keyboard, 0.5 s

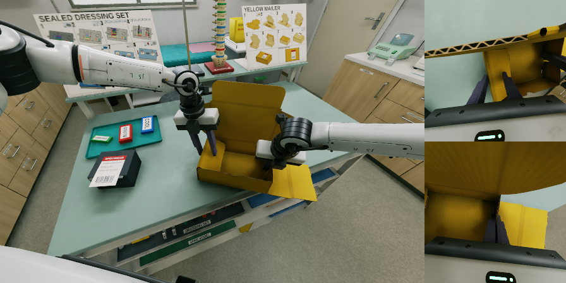R 204 478 342, 7 94 34, 98 0 -21, 2. L -17 425 368, 21 98 -5, 95 -21 -23, 42. Base. Camera 497, 0 71 70, 100 0 0

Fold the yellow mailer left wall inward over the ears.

R> x2 L> a4 f31 w1 i5 j23 x1
